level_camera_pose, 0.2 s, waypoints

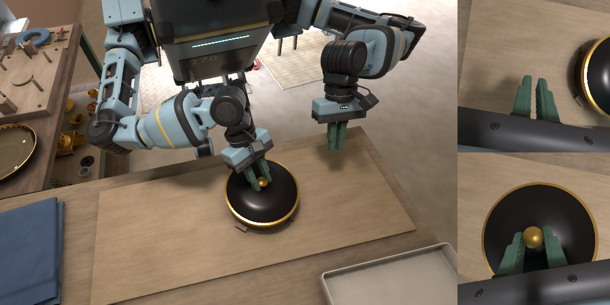R 50 563 303, 34 85 -41, -77 0 -64, 27. L 238 534 384, 6 89 -46, -99 0 -13, 8. Camera 671, -4 82 57, 100 5 0
R513641326534585459423500436027 L560634346506589454401500487008

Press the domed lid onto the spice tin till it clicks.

R512642326534585460424500435017 L560633346506589454401500487009
